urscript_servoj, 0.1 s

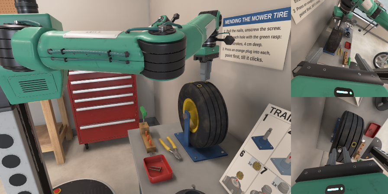R joints 84 36 -73 80 -97 102 107, 688 -242 311, 0 1 -100, -90 -43 0, 22. L joints 74 23 -48 76 -73 85 -32, 678 27 424, -12 -80 -58, -97 -2 23, 110. Torso joints 633. Base. Camera 254 -846 483, 27 91 -32, 95 -30 -6
servoj([1.4691, 0.6367, -1.2721, 1.4001, -1.6857, 1.7799, 1.8680]) # right
rq_move(205) # right
servoj([1.2835, 0.4005, -0.8351, 1.3185, -1.2685, 1.4767, -0.5650]) # left
rq_move(0) # left
set_torso([0.633])
set_base([0.000, 0.000, 0.0000])

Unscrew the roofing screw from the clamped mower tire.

servoj([1.4702, 0.6355, -1.2714, 1.3968, -1.6848, 1.7817, 1.8662]) # right
rq_move(255) # right
set_base([0.000, 0.000, -0.0003])
